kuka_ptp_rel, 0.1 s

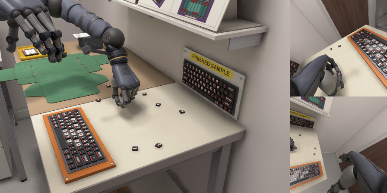R joints 110 13 -81 96 -106 96 -99, 516 35 313, 0 0 -100, 100 0 0, 96, tips 15 -12 123, 21 106 124, 4 106 125, -13 107 122, -28 104 102. L joints 83 65 -98 89 108 -43 -23, 564 315 39, -9 -9 -99, -78 62 1, 4, tips 18 -32 107, 18 -59 108, 6 -44 64, -10 -43 57, -21 -41 52. Torso joints 679. Base. Camera 891 -382 485, -29 83 -47, 95 32 0

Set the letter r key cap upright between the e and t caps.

R: PTP_REL {A1 0.10, A2 -0.03, A3 0.08, A4 -0.14, A5 0.10, A6 0.06, A7 -0.12}
L: PTP_REL {A1 0.13, A2 -2.04, A3 0.28, A4 -1.49, A5 4.06, A6 -5.53, A7 -9.95}
L: GRIP(0.0)
SET_torso({t1 -1.3})
